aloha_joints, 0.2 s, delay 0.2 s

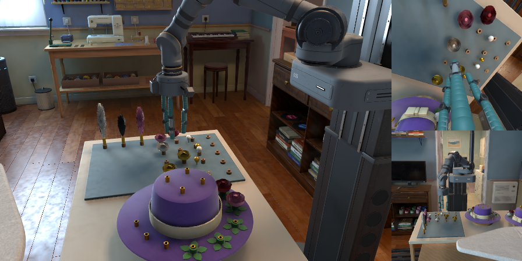R joints -41 81 60 85 -11 41 -30, 503 -173 884, -1 1 -100, -36 -93 0, 51. Torso joints 862. Camera 652 831 1336, -20 -89 -41, -98 22 0
[-0.710, 1.415, 1.053, 1.486, -0.184, 0.711, -0.523, 0.39, 0.862]

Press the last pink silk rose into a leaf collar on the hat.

[-0.393, 1.189, 1.184, 1.227, -0.223, 0.850, -0.653, 0.39, 0.862]
